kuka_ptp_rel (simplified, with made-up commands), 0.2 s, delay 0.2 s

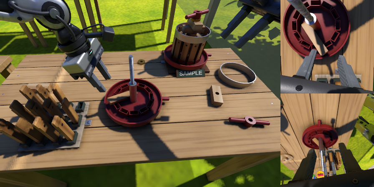R joints 103 59 -87 79 126 -99 105, 457 -280 289, -12 51 -85, -97 -22 0, 46. L joints 123 34 -127 108 -58 52 -48, 421 90 177, 2 -30 -95, -97 22 -9, 42. Torso joints 416. Base. Head -3 49. Camera 118 -5 466, 65 -4 -76, -6 -100 0

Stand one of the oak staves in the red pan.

R: PTP_REL {A1 -0.08, A2 0.00, A3 -0.03, A4 0.04, A5 -0.03, A6 0.10, A7 -0.03}
L: PTP_REL {A1 -1.54, A2 2.05, A3 -0.24, A4 3.29, A5 -8.16, A6 -3.55, A7 13.15}
